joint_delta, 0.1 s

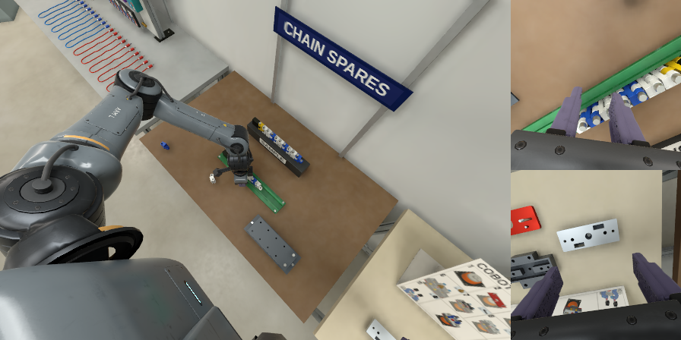R joints -59 123 1 107 -26 2 127, 340 -486 187, 0 0 -100, 0 100 0, 94. L joints 55 52 -100 98 -54 -26 88, 353 288 76, 0 0 -100, 67 74 0, 38. Torso joints 674. Base. Head 47 69. Camera 198 41 921, 25 27 -93, 73 -68 0

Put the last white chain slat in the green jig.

L476543514523514493681500 B500500500
